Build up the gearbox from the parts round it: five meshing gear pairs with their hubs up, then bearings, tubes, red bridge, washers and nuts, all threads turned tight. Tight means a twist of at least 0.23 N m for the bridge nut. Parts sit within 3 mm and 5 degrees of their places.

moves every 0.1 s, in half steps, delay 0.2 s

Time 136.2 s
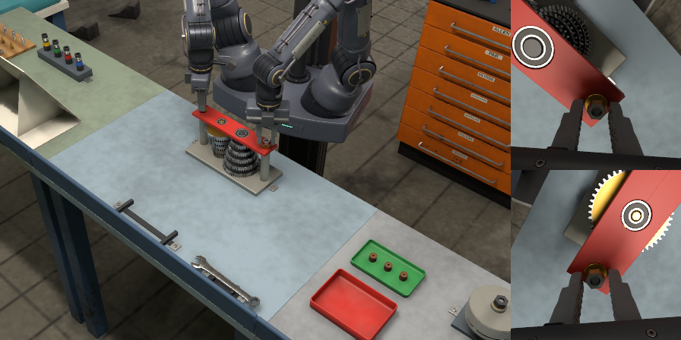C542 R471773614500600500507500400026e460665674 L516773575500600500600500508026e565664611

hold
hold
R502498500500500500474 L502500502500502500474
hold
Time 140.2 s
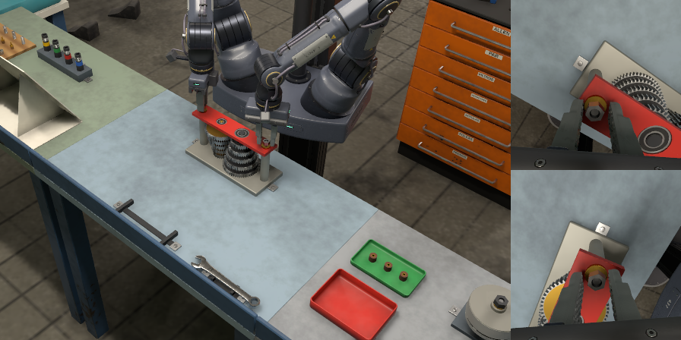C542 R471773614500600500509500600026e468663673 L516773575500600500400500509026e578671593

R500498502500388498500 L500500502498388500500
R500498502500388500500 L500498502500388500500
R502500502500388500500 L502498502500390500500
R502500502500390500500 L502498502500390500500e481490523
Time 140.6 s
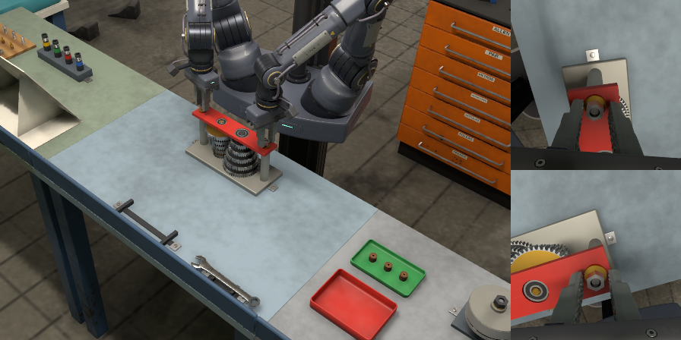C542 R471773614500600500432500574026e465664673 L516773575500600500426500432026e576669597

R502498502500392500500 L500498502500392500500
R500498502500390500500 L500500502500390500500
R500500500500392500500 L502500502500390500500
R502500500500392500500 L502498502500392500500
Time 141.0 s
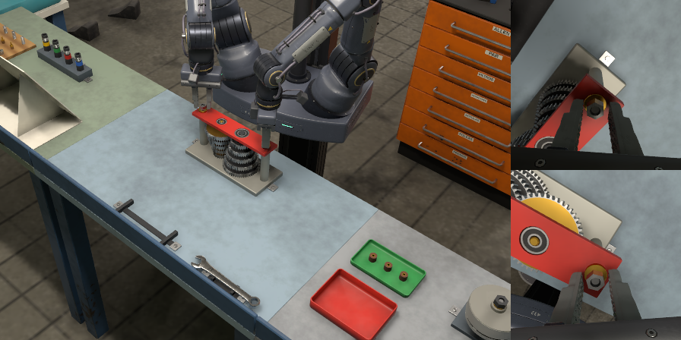C542 R471773614500600500400500498026e463664673 L516773575500600500501500400026e572667602

R502498502500390500500 L502498502500392500500
R502498502500390500500 L502500502500390500500
R500498502500390500500 L500500502500388500500
R500500502500390500500 L500498502500390500500
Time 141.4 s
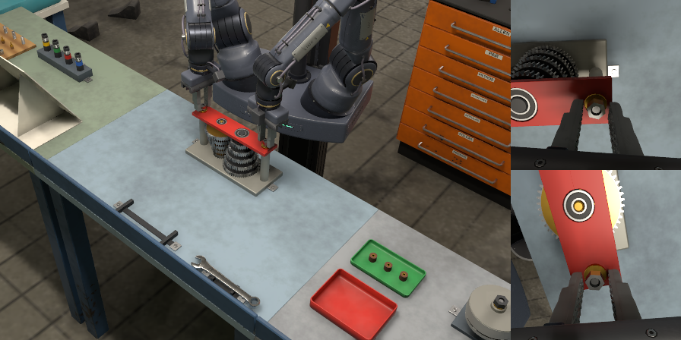C542 R471773614500600500434500425026e461665673 L516773575500600500575500434026e569665606

R502500502500388500500 L502498502500390500500
R502498502500390500500 L502500502500392500500
R502498502500408500500 L502500502500408500500
R500498502500450500500 L502498500500450500500
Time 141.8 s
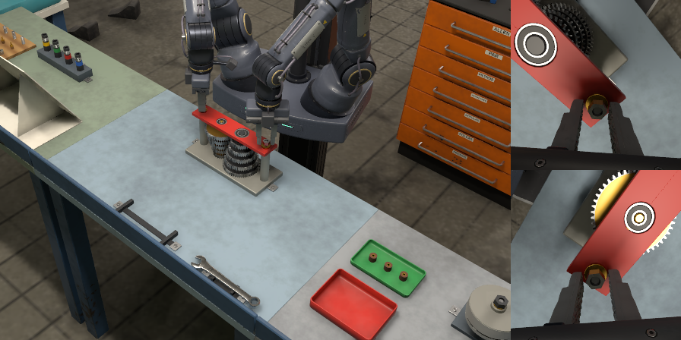C542 R471773614500600500512500401026e460665673 L516773575500600500599500512026e565664611

hold
hold
L502500502500500500500
hold
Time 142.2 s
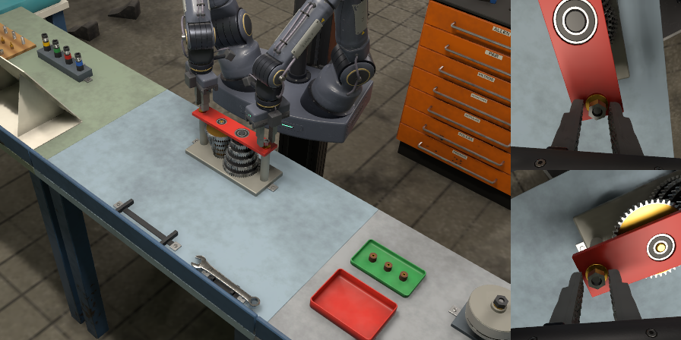C542 R470773614500600500552500415026e459666674 L516773575500600500585500552026e563664613

L500498502
R502500500500500500474 L500498502500500500474
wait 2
R502498502
hold
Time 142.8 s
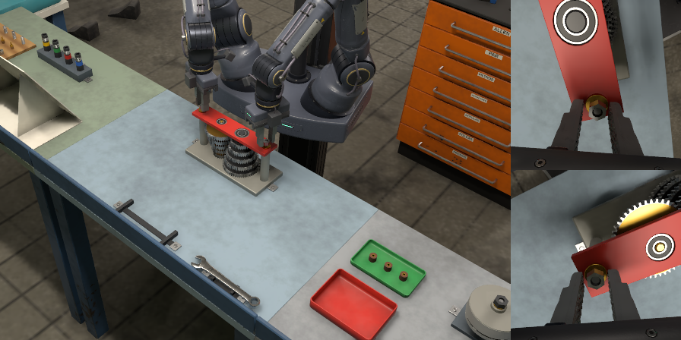C542 R471773613500600500552500415017e459666673 L516773575500600501585499552022e563664613

hold
R502498502500516500500 L500498500498518502500
R502498502498560500500 L500498500498560502500
R502498502498596500500 L500498500500596502500
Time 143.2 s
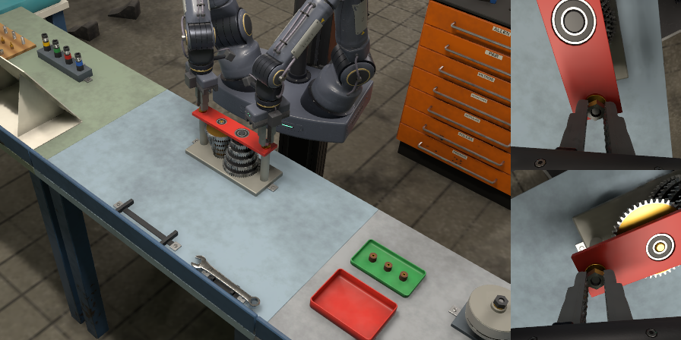C542 R471773614500600500551500414016e459666673 L517773575501600501586499551016e563664613

R502498502500608500500 L500498500500610502500
R502498502500610500500 L500498500500612502500
R502498500500610500500 L500498500500610502500
R502498500500612502500 L498498500500612502500
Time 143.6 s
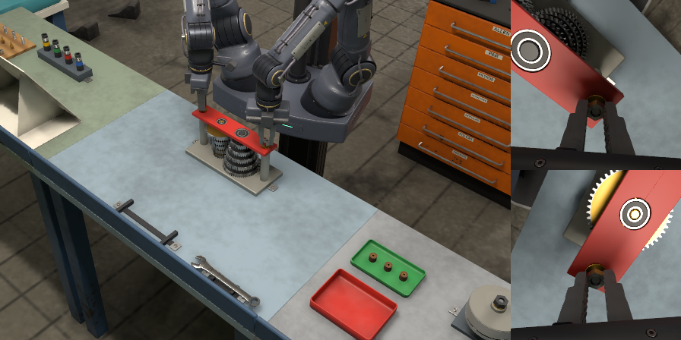C542 R470773614500600500483500401016e460665674 L517773575501600500599499483016e566665609

R502498500500612502500 L498498500500612502500
R502498500500610500500e514496497 L498498500500610502500e513504485
R502498498498610500500 L498498500500612502500
R502498498498610502500 L498498500500612502500
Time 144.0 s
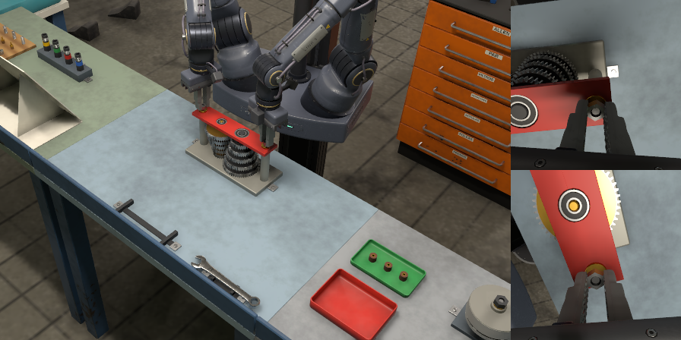C542 R471773614500600500415500447016e461665673 L517773575501600500554500416016e570666604

R500498498498608502500 L498498500500608502500
R500498498498612502500 L498498500500612502500
R500498498498610500500 L498498500500610502500
R500498498498612502500 L498498500500612502500
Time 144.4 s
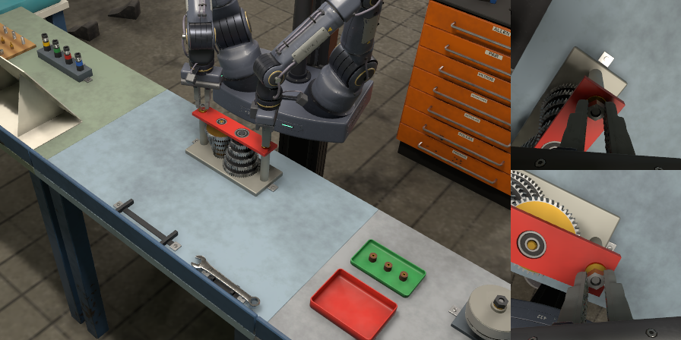C542 R471773614500600500404500526016e464664673 L517773575501600500474500404016e573667601

R498498498500610502500 L498498500500610500500
R498498498498610502500 L498498500500610500500
R498498500498610502500 L498498502500612502500
R498498500500608502500 L498498502500610502500
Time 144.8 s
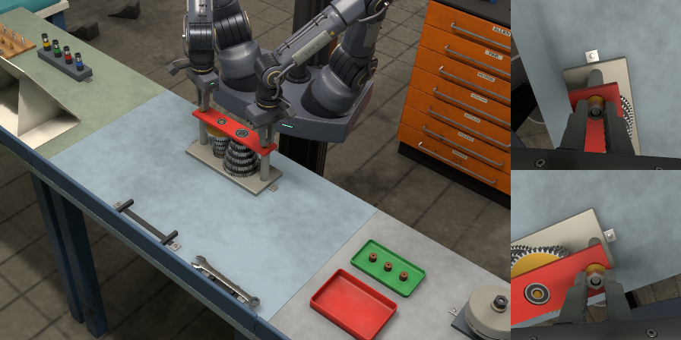C542 R471773614500600500456500590016e466663672 L517773575500600500410500456016e576669596

R498498500500610502500 L500498502500610500500
R498498500498592502510 L500498502500592500510
R498498502500550502500 L500498502500550500500
hold
